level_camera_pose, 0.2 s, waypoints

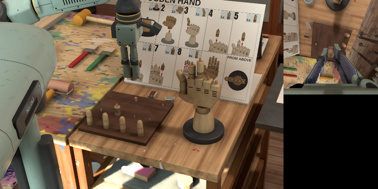R -62 627 1147, 0 100 0, -22 0 -98, 16. Base. Camera 799, -3 53 85, 100 6 0
R485657537500600500478500402016 B500500500

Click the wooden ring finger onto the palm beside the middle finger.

R495649533500600500478500402000
